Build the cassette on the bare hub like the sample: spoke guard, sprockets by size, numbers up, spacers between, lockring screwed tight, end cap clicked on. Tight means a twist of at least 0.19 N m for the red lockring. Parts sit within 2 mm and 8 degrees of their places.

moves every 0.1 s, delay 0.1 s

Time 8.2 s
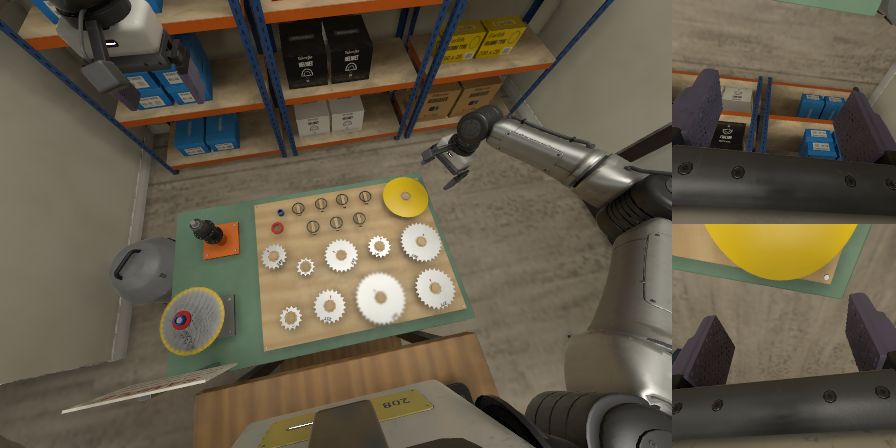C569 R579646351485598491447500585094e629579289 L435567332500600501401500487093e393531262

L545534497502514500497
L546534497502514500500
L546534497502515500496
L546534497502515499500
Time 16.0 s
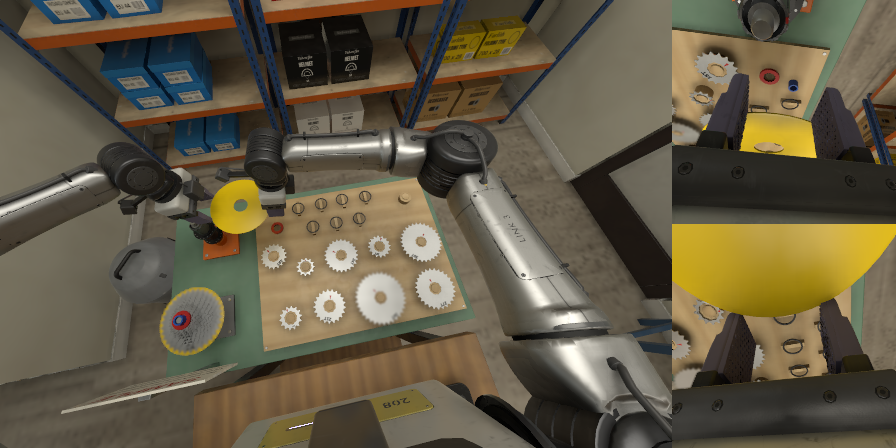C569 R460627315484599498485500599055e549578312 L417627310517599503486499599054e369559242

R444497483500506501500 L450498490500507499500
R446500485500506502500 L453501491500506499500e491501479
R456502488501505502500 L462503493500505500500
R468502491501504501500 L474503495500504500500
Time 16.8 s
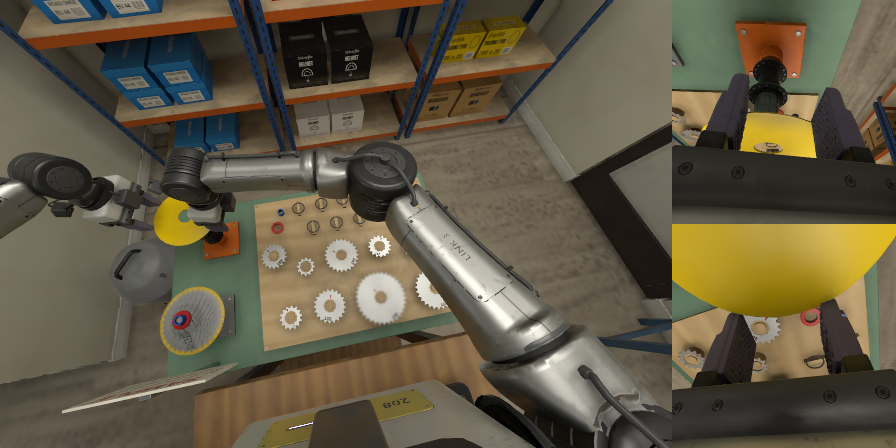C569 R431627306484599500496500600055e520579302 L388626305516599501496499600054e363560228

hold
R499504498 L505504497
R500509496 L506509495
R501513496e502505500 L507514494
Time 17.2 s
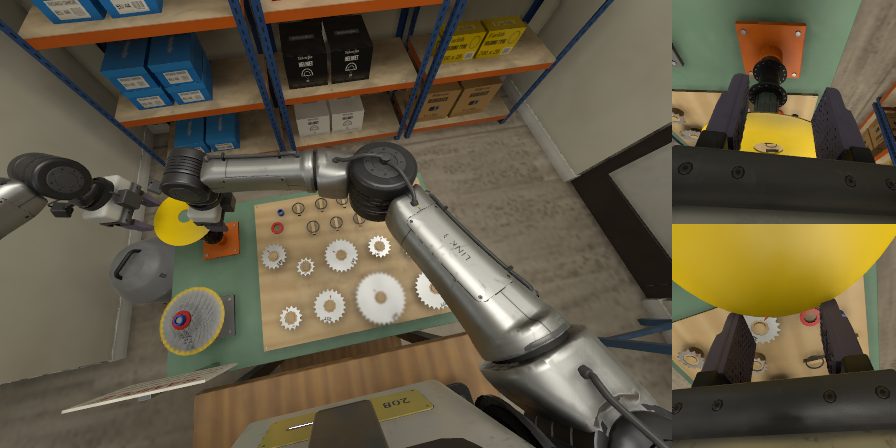C569 R431628306484599500496500600055e520579302 L388627305516599501496499600054e363561227

R500514498e500506499 L506515496
R498514500e500507498 L504515498
R497512500e499506498 L504513499
R498508500 L504510498
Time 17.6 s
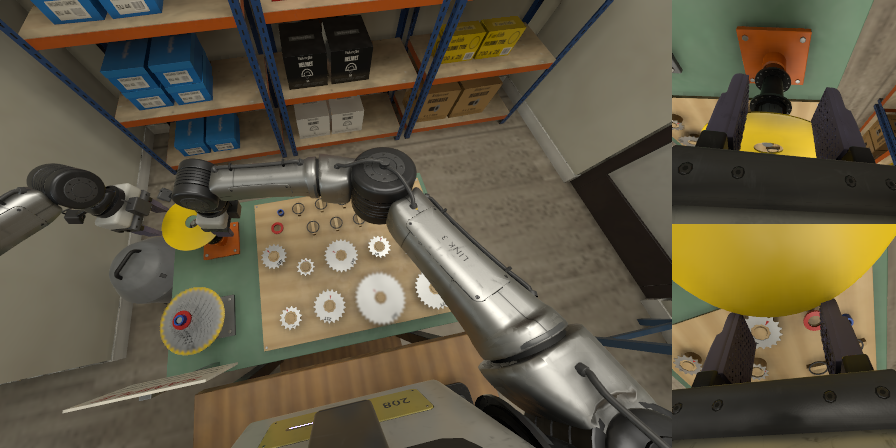C569 R432634304484599500496500600055e521582301 L389633304516599501496499600054e363563227

R498505500 L504506499
R498504501 L504504499
R497504501 L503504499
R497503501 L503504499
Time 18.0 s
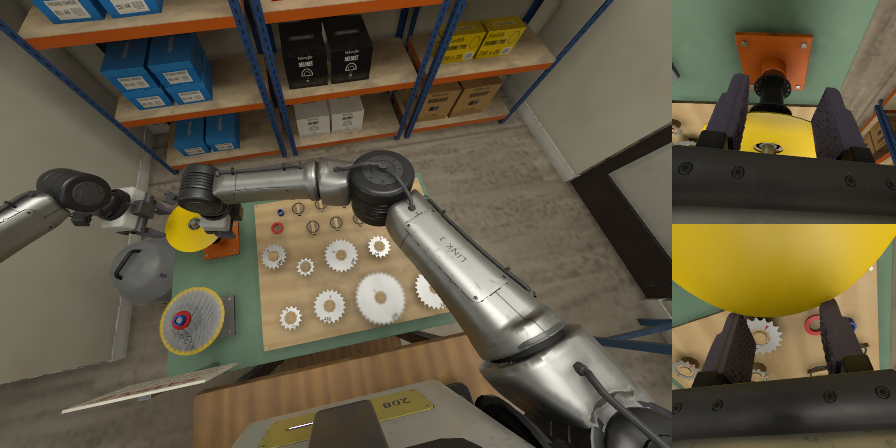C569 R432636304484599500496500600055e521583301 L389636304516599501496499600054e363564228

R498503501 L504504499
R498502501
hold
hold
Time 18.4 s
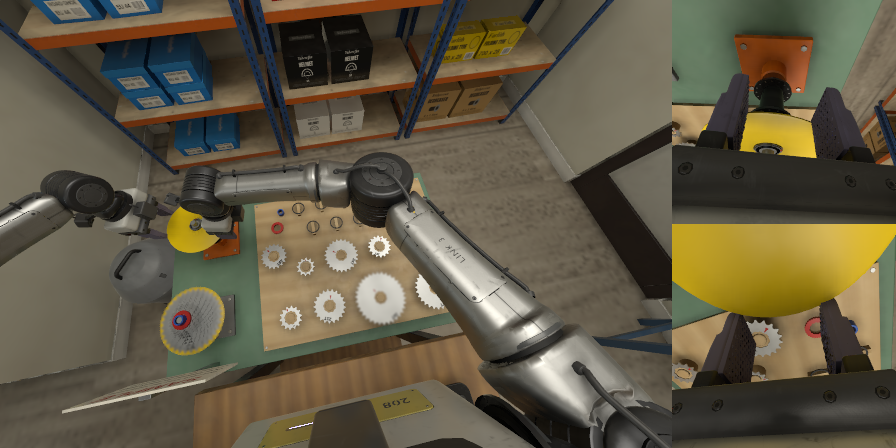C569 R432638304484599500496500600055e521584301 L389637304516599501496499600054e363564228

hold
R498504501 L504505499
R498508501 L504510499
R498512501 L504514499
R498512501 L504514500
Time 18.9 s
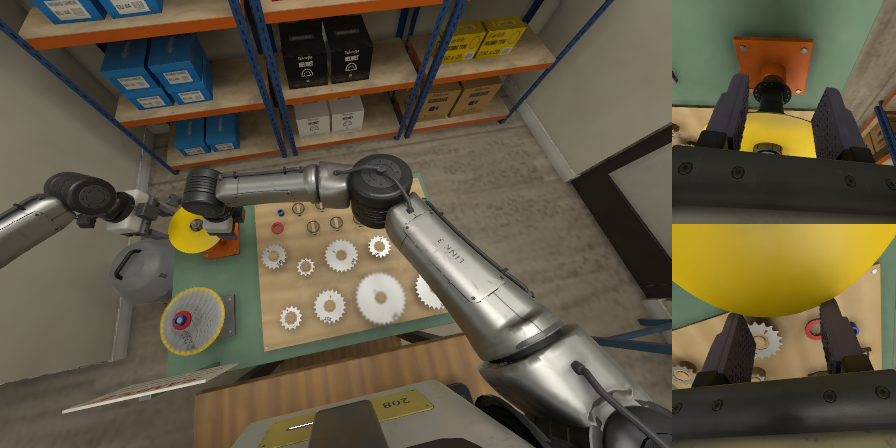C569 R432640304484599499496500600055e521585301 L389639303516599501496499600054e363565228

R498513501 L504513500
R498511501 L504512499
R498507501 L504508499
R498502501 L503503499
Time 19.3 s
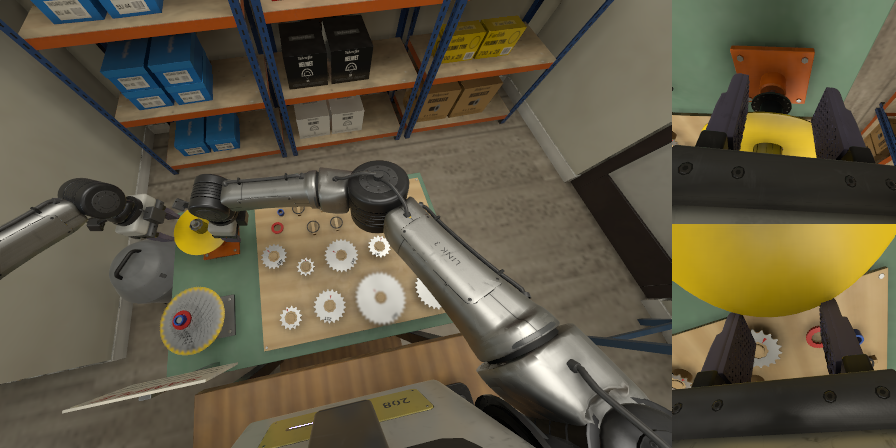C569 R432645304484599499496500600055e520588300 L389644304516599501496499600054e363567230

R500499501 L501500500
R503499501 L498500499
R505499501 L496500499
R506499501 L494499500
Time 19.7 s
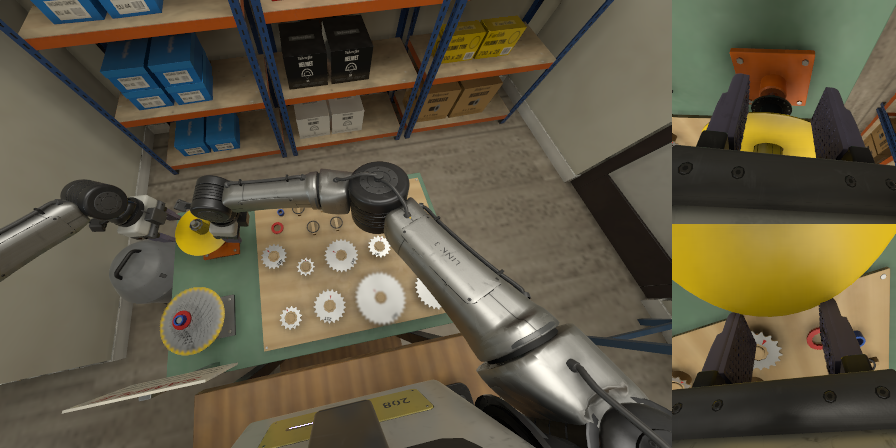C569 R432645304483599500496500600054e521588300 L389645303517599501497500600053e363567230

R504499500 L496499500
R502500501
hold
hold
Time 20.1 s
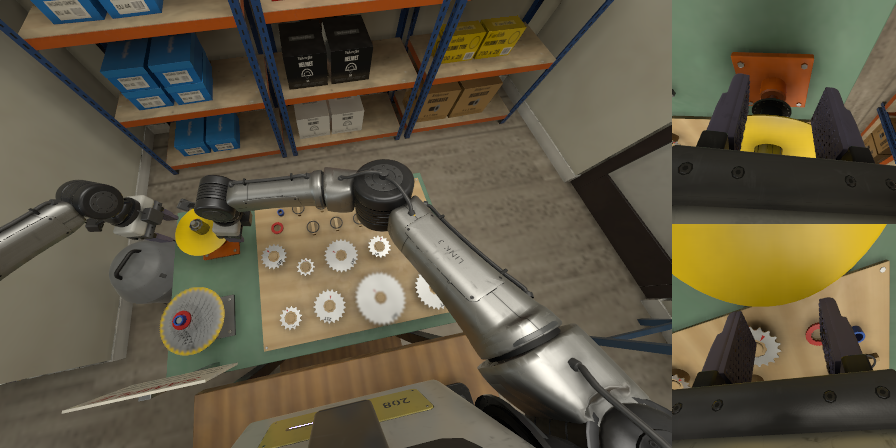C569 R434645305483599500497499600054e523588301 L387645303517599501497500600053e363567229

R500492500 L500492500
R500483500 L500483500
R500474500e501493503 L500474501e498488496
R500471500e500482505 L500470501
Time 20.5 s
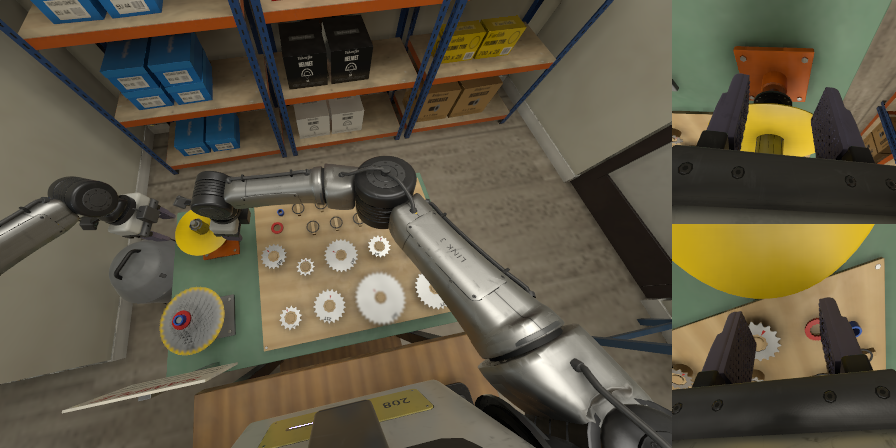C569 R434641305483599500497499600054e523587302 L387640303517599501497500600053e363566228

R500468500e501476506 L500468500
R500467500 L499469499
R500472500499500500500 L500473500
R499478500 L500479500
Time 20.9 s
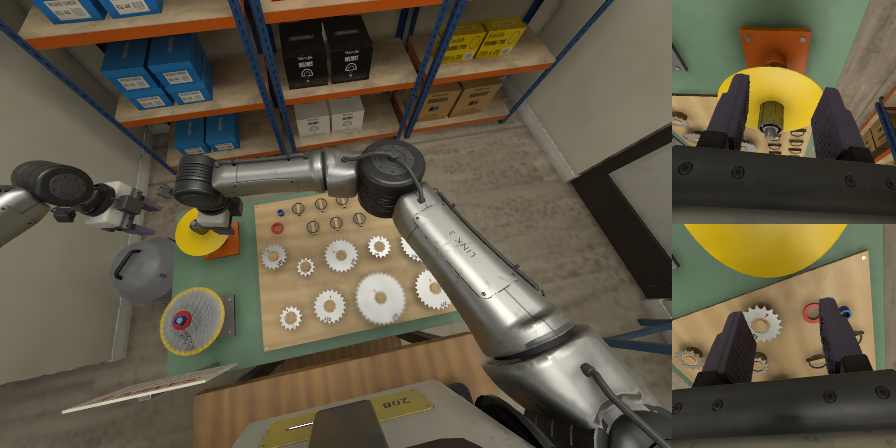C569 R434628304483599500497499600054e524579303 L387627303517599501497499600053e362562226

R500489500 L500488500
L500495500
R500500500
R500500500
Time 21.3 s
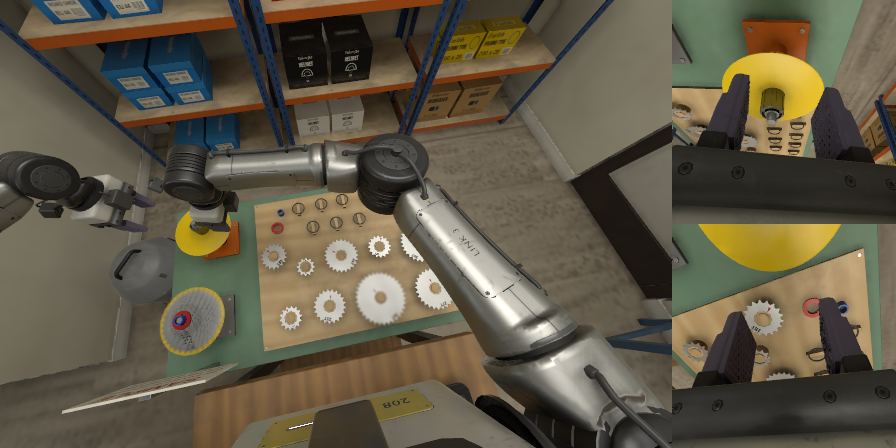C569 R434624304483599499497500600054e524576304 L387623303517599501497500600053e362560225

B500501499
B500505492
B500514478
B500525461
B499535446
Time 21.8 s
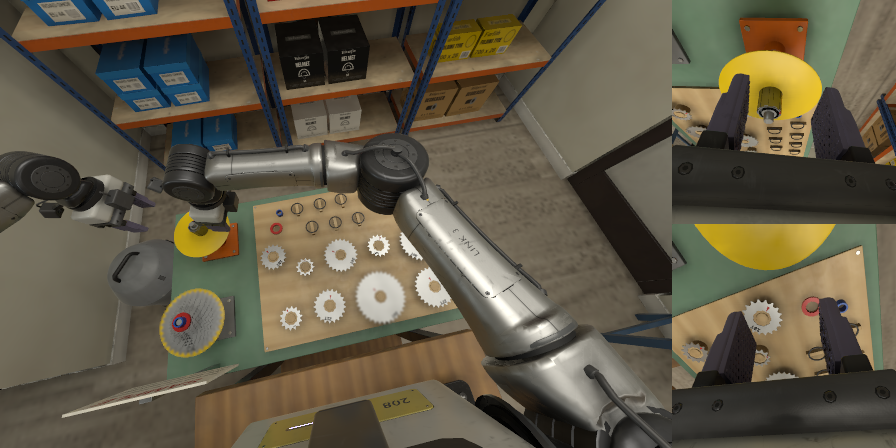C569 R434624304483599499497500600054e523576304 L387623303517599501497500600053e362560225

B498543435
B496547428
B493548425
B490546427
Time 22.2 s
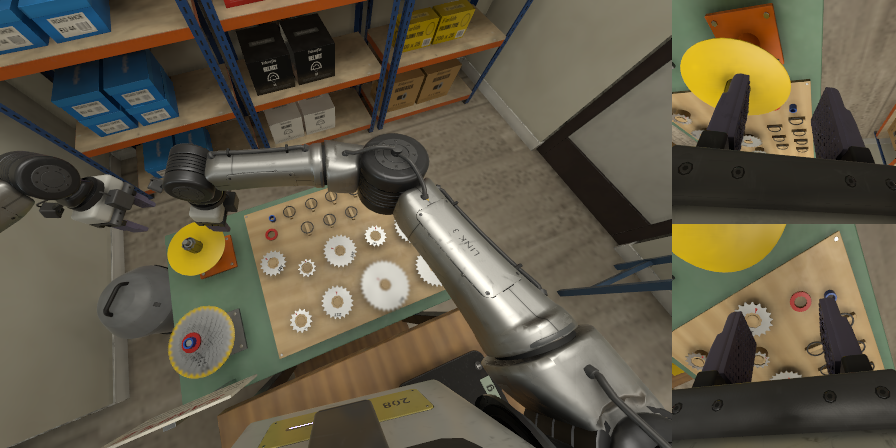C569 R434624304483598499497500600054e524577304 L387623303517599501497500600053e362560225

B489541434
B490533445
B492525458
B494515474
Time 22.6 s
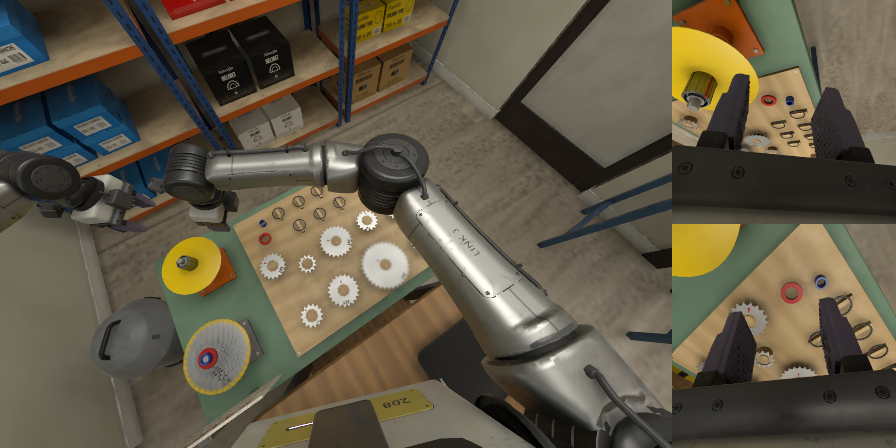C569 R434624304483598499497500600054e524577304 L387623303517599501497500600053e362560225

hold
hold
hold
hold
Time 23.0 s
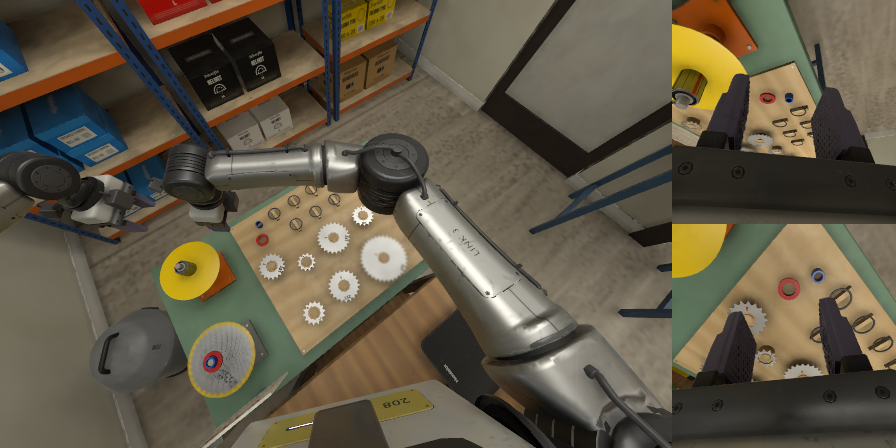C569 R434624304483599499497500600054e524577304 L387623303517599501497500600053e362560225

hold
hold
hold
R510503500500499500500 L510502498500499500503
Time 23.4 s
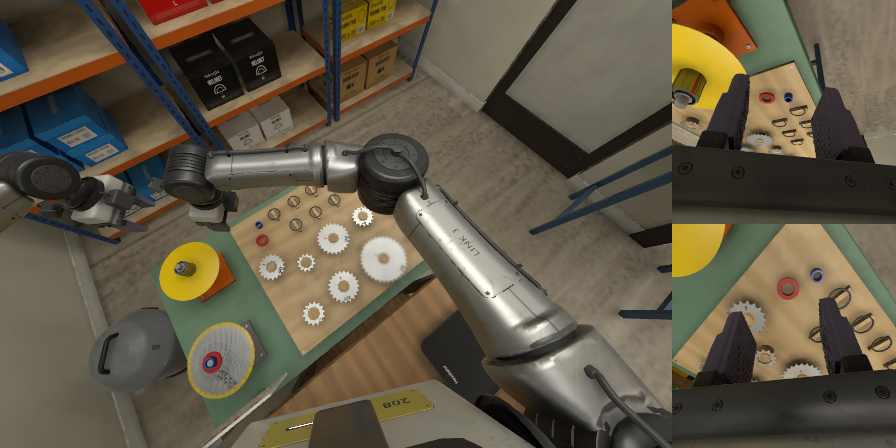C569 R434624304483599499497500600054e524577304 L387623303517599501497500600053e362560225

R522506499500497500503 L522504495500498500505
R537511499500496500500 L538507493500496500500
R546513498500494500500 L548509491500495500503
R552515497500494500500 L554510490500494500500e504500512
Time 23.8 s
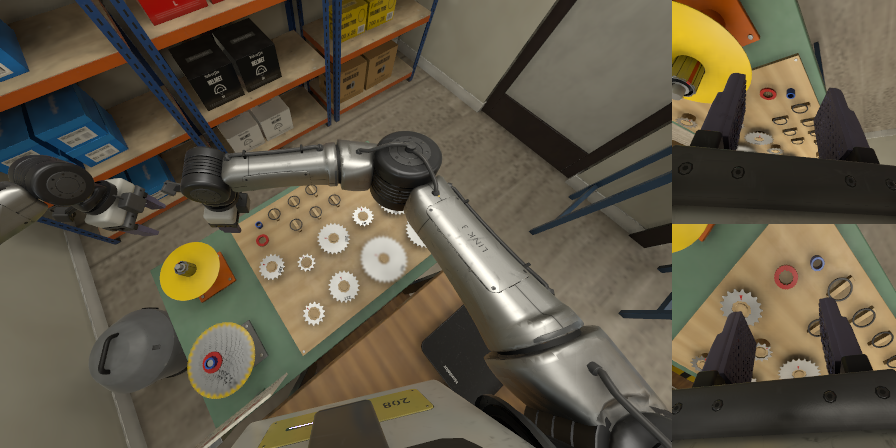C569 R442626304483598499493500600054e532578307 L395625302517599501494500600058e362560226

R555516497500493500504 L555511489500494500503e507499518
R556517497499493499500e553506509 L556511489500494499500e507500521
R556517498499493499500 L556511488500494499503e511502525
R555516497500493500500 L556510489500493499500e514502529
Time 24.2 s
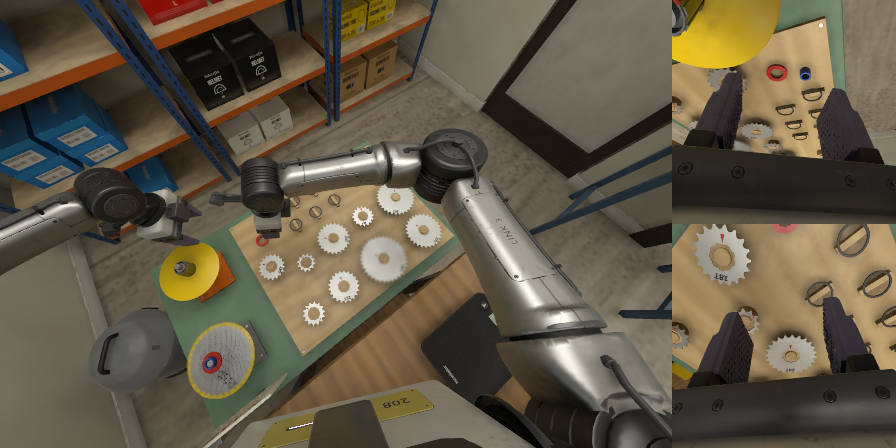C569 R464632303483598498484500599059e553582312 L417629298516599503485499599063e364560232

R555516497500493500503 L556511489499493500500
R555516497499493499500 L556512488499494500500
R555515498499493499500 L556511488500494499503
R555516498500493500500 L555513489500494499500
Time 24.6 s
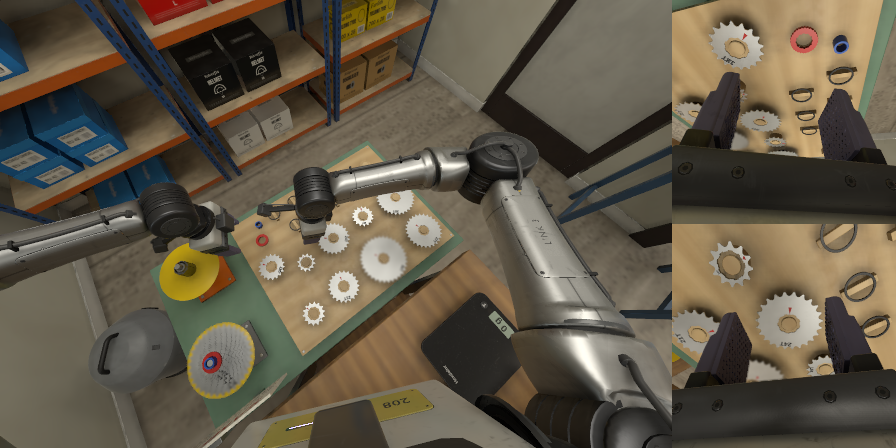C569 R486638302483598496474500597062e575584312 L440633293516599504476500597066e371562245

R555516497500494500500 L555514489500494500500e530511539
R555516497500494500500 L555516489500494500500e534511540
R554516498500493499504 L554517489500494500500
R554516497500493500500e549497478 L554518489500494500500
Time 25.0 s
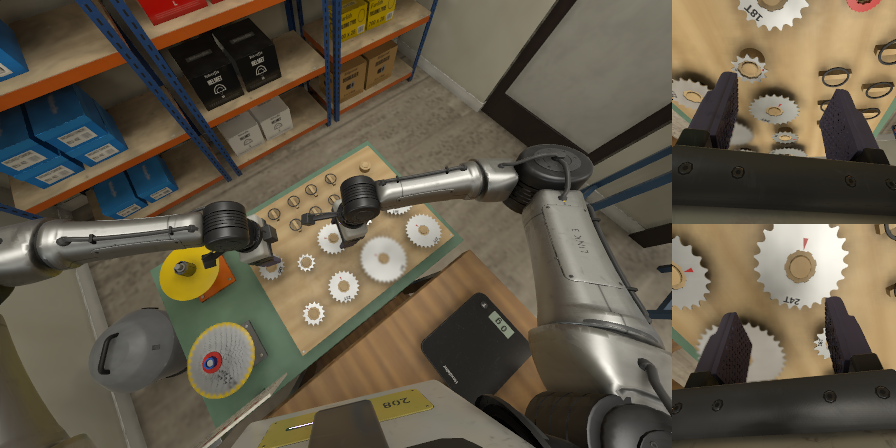C569 R509645302483598494466500594062e597586307 L463639289516599506468500595069e383567261

R555516497500493500506e549495475 L554518489500494499500
R556516497500493500500e547495472 L554518489500493499500
R555516497499494499500e543495471 L553518489500493500500
R553515497499494499500 L554518489500494500500
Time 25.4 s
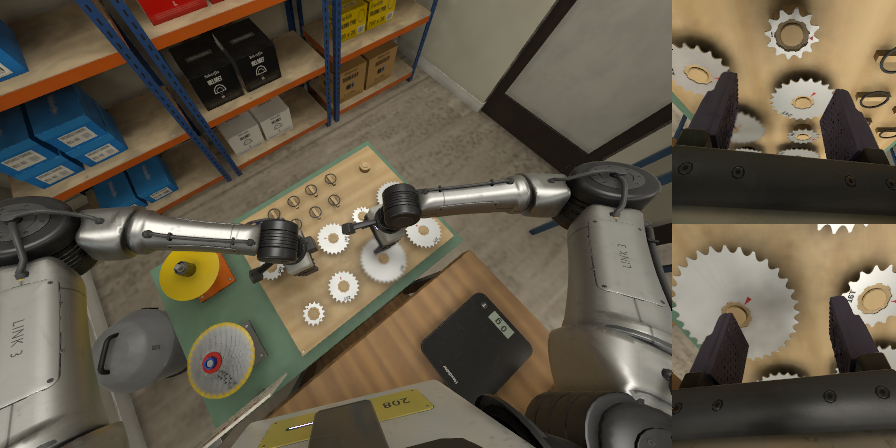C569 R531652301484598493456499590068e617585297 L485647285516598507459500591069e400576275

R550514498500494500500 L554518490500494500500
R541512498500495500500 L553517490500494499500
R529509499500496500500 L549517490500495500500
R515504499 L539514492500496500500
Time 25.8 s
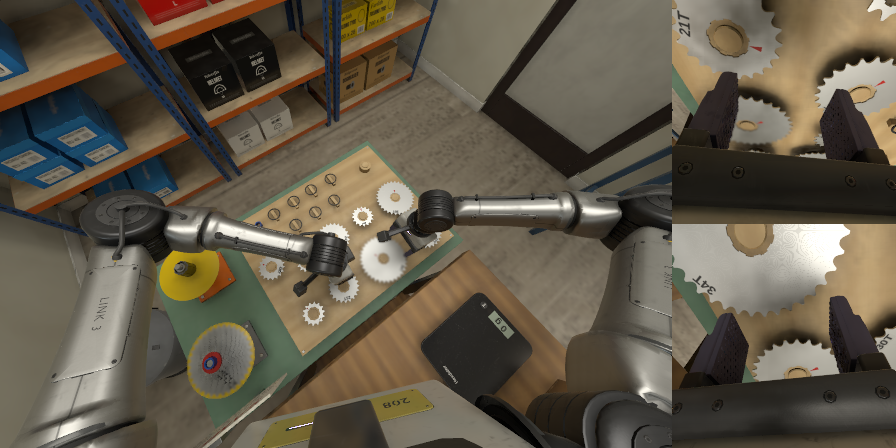C569 R552657300485598491449500586068e632583285 L507654281515599508451500587069e422587283

R505501500 L528510494501497500500
L514505497
hold
L500500500
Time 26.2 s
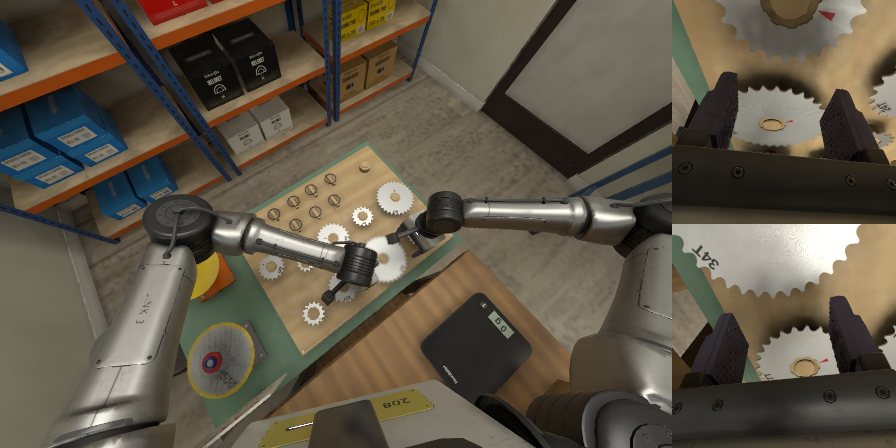C569 R556659300485598491447500585068e635582283 L520659278514599509448499585069e435593285

hold
R500501500 L501501500
R500507500 L500506501
R499513500 L500512501e501504499
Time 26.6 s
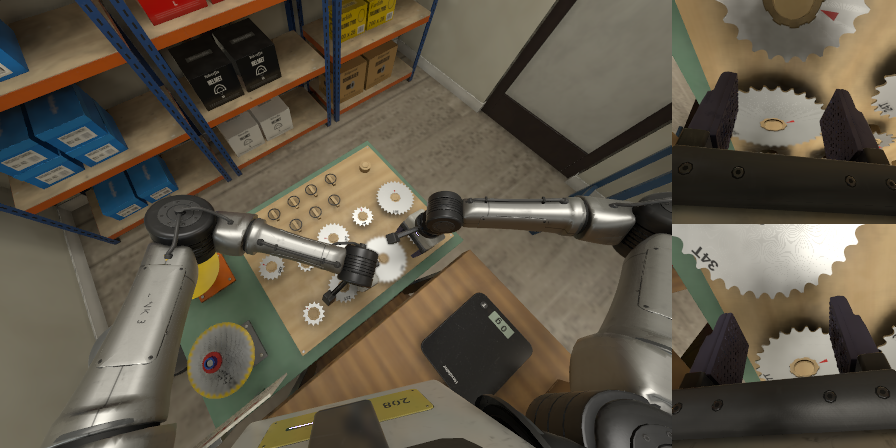C569 R555659300485598491447500585068e635582283 L520659278515598510448499585069e435594285

R499517500 L500516500e502507498
R499517500 L501516500e502507498
R499513499 L501513501
R498507498 L502508502
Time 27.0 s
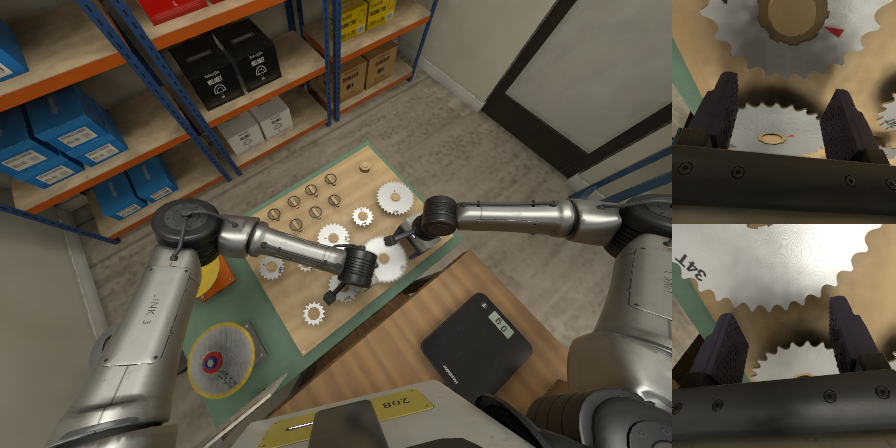C569 R555665300485598491447500585068e633585284 L520664278515598510448499585069e436596284

R496503498 L504503502
R495501498 L505501503
R496500498 L504500502499500499500
R496499498 L504498502500500499500
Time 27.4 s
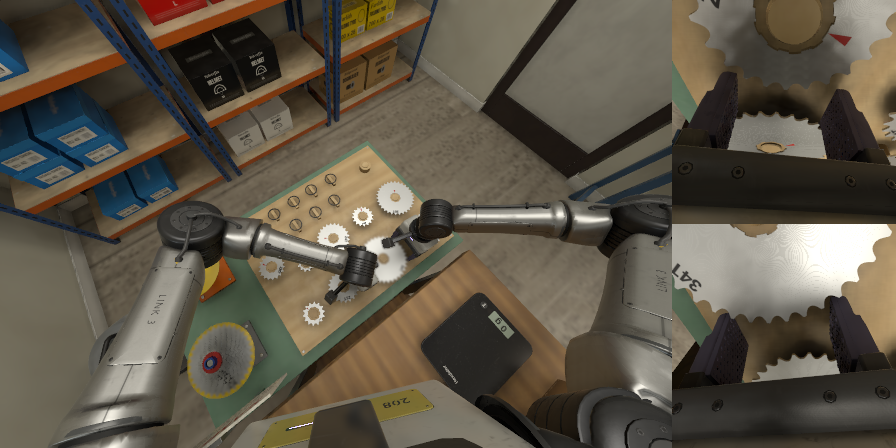C569 R554667299486599491447500585069e632586284 L521667279514599509448499585070e437597284

R496492498 L504492502
R496485498 L504485502
R496481498 L504480502
R496482498 L503481502
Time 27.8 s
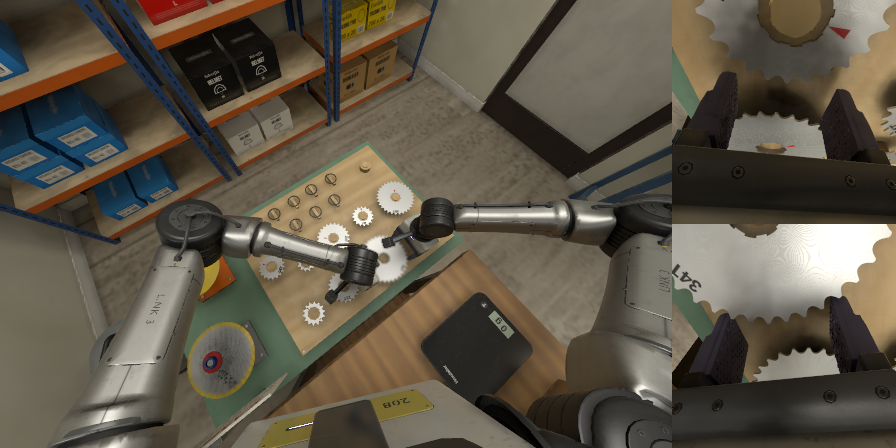C569 R554664299486599491447500585069e633585284 L521664279514599509447500585070e437596285

R496488498 L503487502
hold
hold
hold
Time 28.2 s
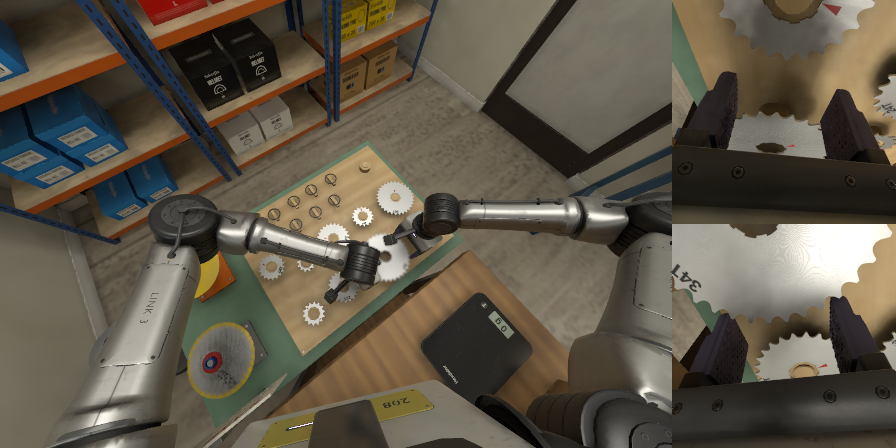C569 R554659300486599491447500585069e634583284 L521659279514599509448500585070e436593285

R487496497500501501500 L494496502
R477493496500502501500 L483492502500502499500
R462489494499503502500e478503521 L468488502500503499500
R453487493499504502500e470504527 L458486502501504499500
R447484493500505502500e463505530 L452485502501504498500e450478490
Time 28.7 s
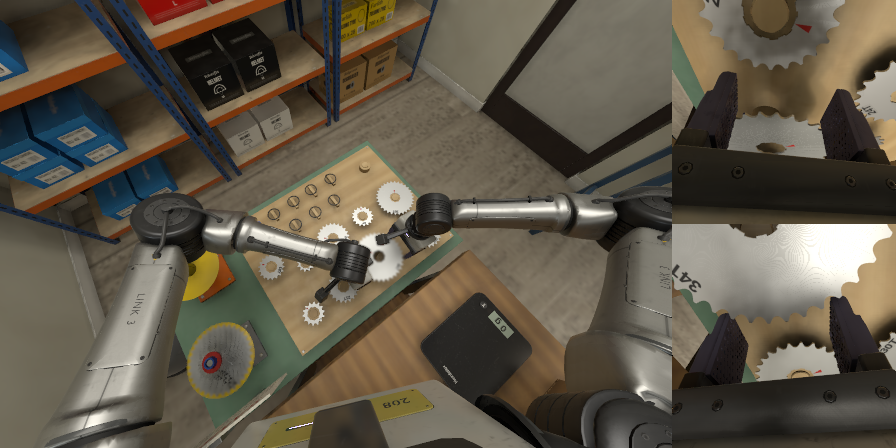C569 R548657299486599492449500586069e629584288 L514657279514599508449500586070e429591285

R446484492500505501500 L450484502500505498500
R445483493499505501500 L449483502500505499500
R444483493499505501500 L449483502501505499500
R444483492499505502500 L450483502501505499500
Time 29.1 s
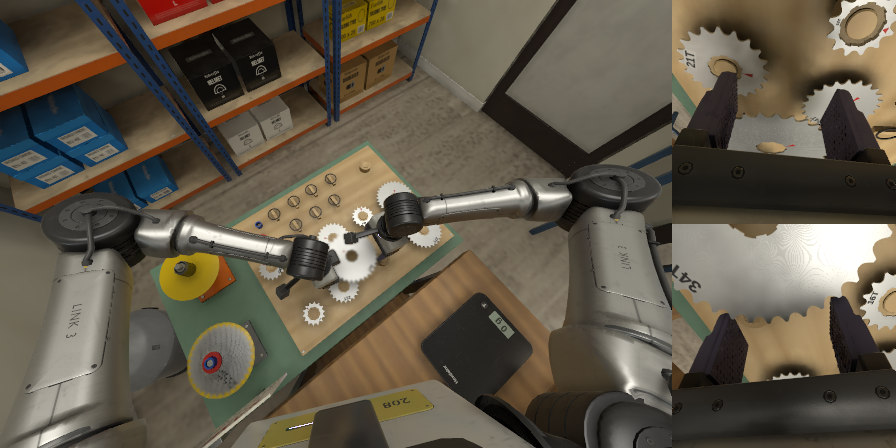C569 R528651296486599493456500590069e614586299 L493651279515599507455500589070e408582279

R444483492500504502500 L450483501501505499500
R444483492500504502500 L450483501500504499500e453475465
R444483492500505502500e446498517 L450483501500504499500e455475462
R444483493499505502500 L449483502501505499500e457478456
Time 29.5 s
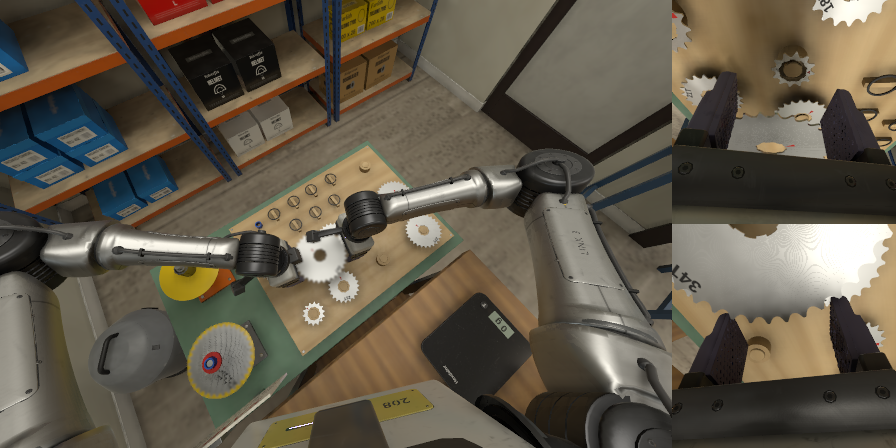C569 R507645294486599494461500592069e594588308 L471645278515599506462500592070e387572266

R444483493499505502500 L450484502501505499500
R443483492499505502500 L449484501501505499500
R444483492500505501500 L450483501501504499500
R444483493500505501500 L450483501500504499500
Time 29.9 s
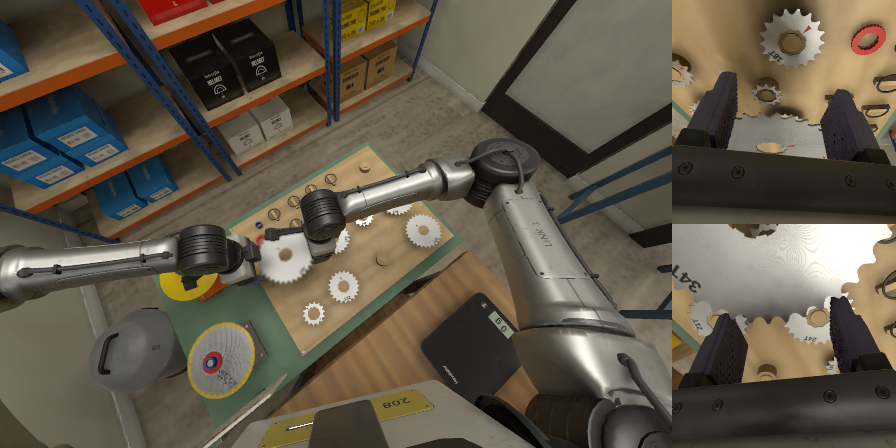C569 R486639291485599495468500595069e572587312 L449639279515599505468500595070e371565246

R443482493500505502500 L450484501500504499500e478491450
R443482493499505502500 L449484501501504499500e483492452
R443482492499505502500 L450484500501505499500
R443483492500505502500 L449484500501505499500
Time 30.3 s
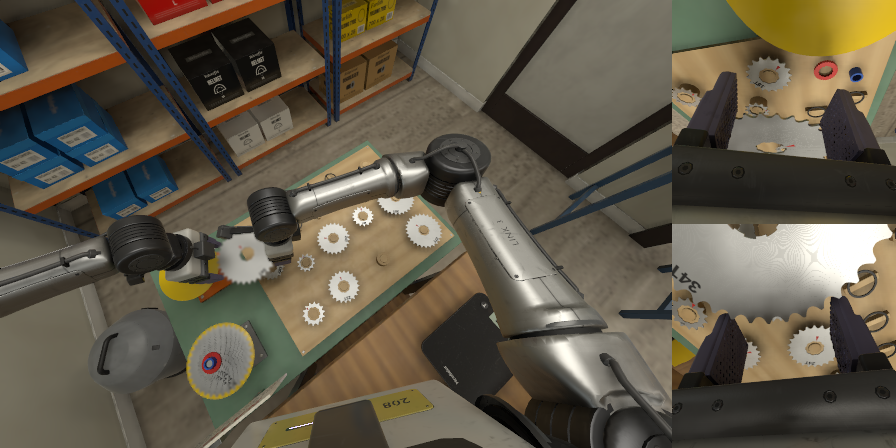C569 R465632288485599496475500597069e551584312 L427632278516599504475500597070e362560225

R443484491500505502500 L450486499500505499500
R443487489500505502500e447491483 L450488497500505499500
R444491487500505502500e447493479 L450492495500505499500
R449499483500505502500e453499477 L456501491501505499500
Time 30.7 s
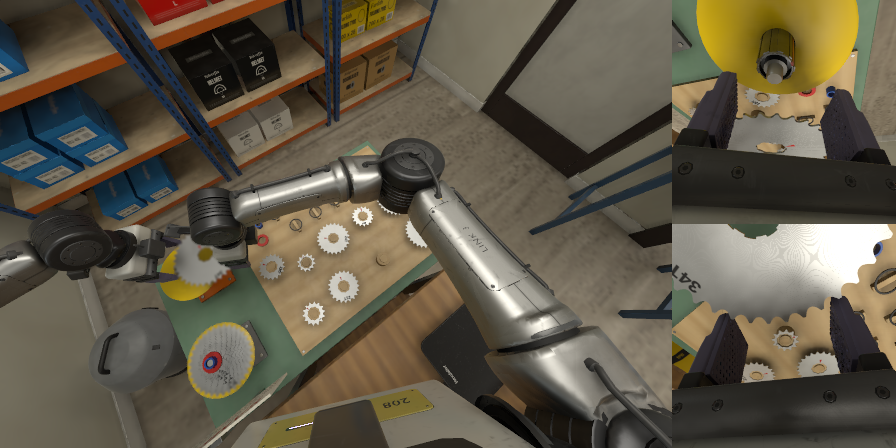C569 R444627285485599497482500598069e530581306 L405626278516599503482500598070e358561208

R457507480500505502500e460503477 L464509488501504499500
R472514485500504502500 L480516490500503499500
R486517492 L494518495
R495517498 L502518500
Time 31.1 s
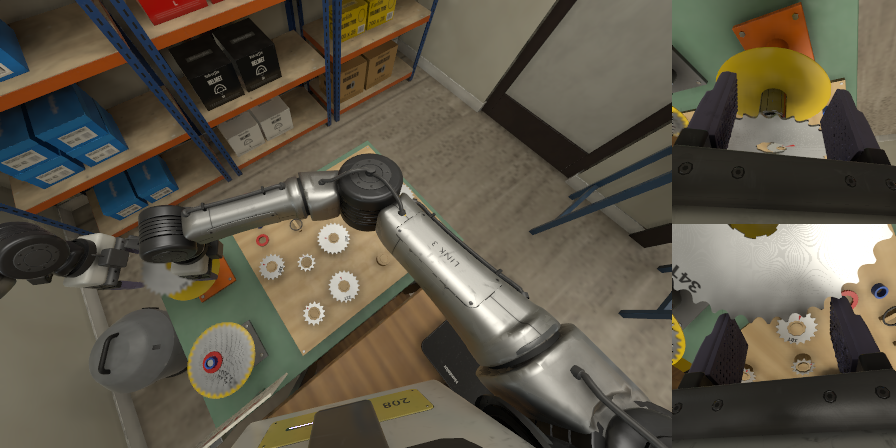C569 R428629278484599498488500599069e515582298 L389629274517599502488500599070e358564197

R497516500 L504516501
R496510499 L504510500
hold
hold
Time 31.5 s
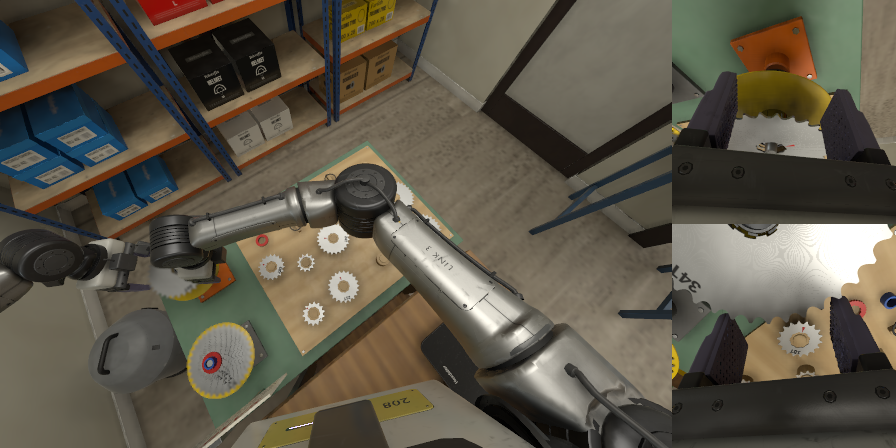C569 R427636278484599498488500599069e514586297 L389635273517599502488500599070e357565198

hold
R497500500 L505502500
R497502500 L505503500
R497503500500500501500 L505504501
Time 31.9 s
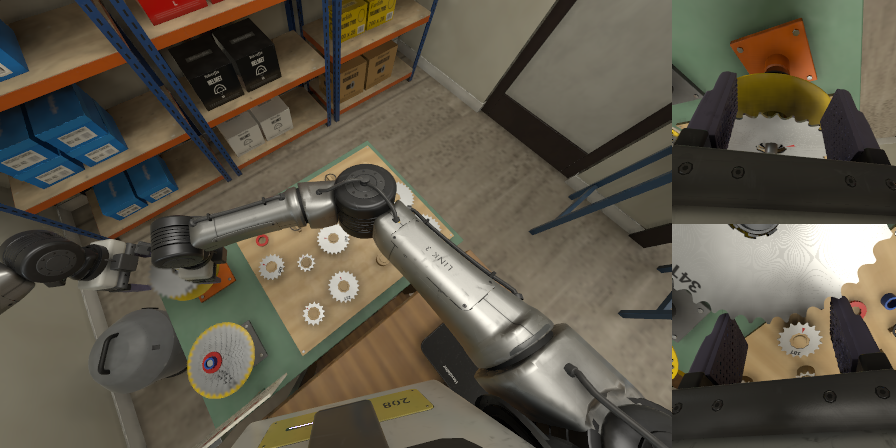C569 R427636278484599498488500599069e514586296 L389636273516599502488500599070e357565198

R497503500 L505504501
R496503500 L504504500
R496503499 L504504500
R497502500
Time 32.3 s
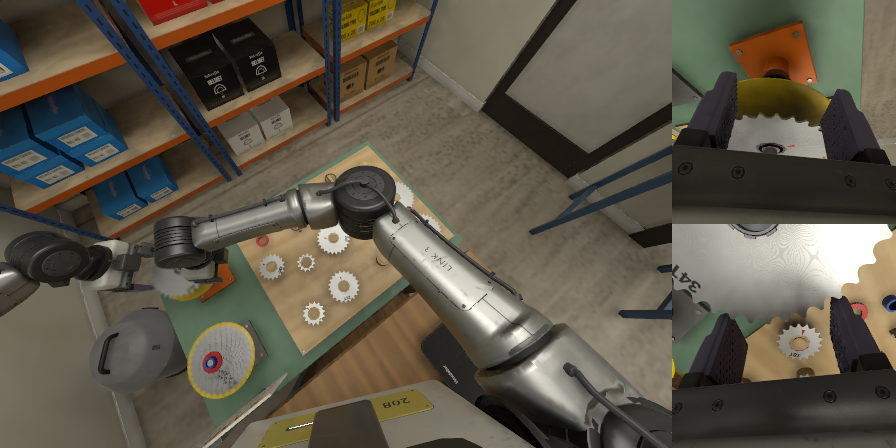C569 R427638278484599498488500599070e514587296 L389638273517599502488500599070e357565199

hold
hold
hold
R497504500 L505505500
R497509500 L505510500
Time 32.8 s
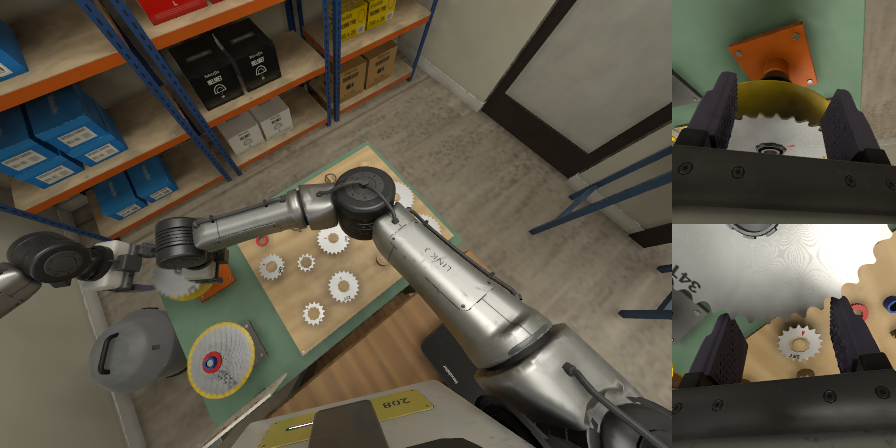C569 R427638278484599498488500599070e514587296 L389638273517599502488500599070e357565199

R497512499 L504513500
R497511499 L504512500
R497507500 L504508501
hold
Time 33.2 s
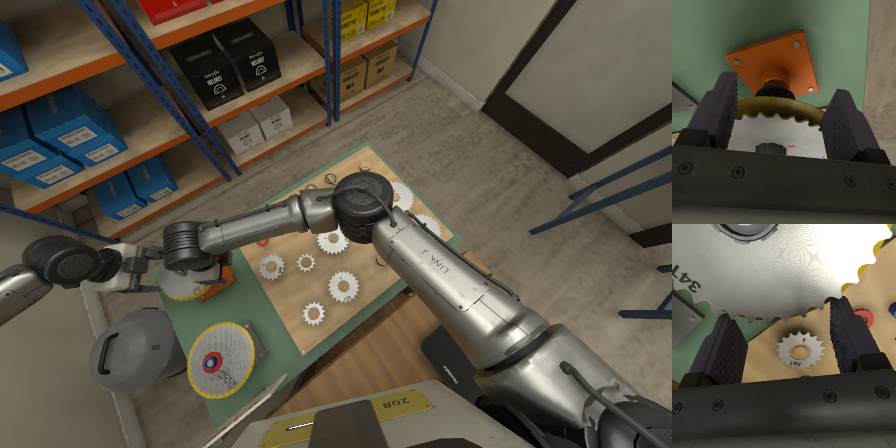C569 R427643278484599498488500599070e514590295 L389643273517599502488500599070e358566200

R499499500 L502500500
R502499500 L499499500
R504499501 L496499500
R506499501 L495499499
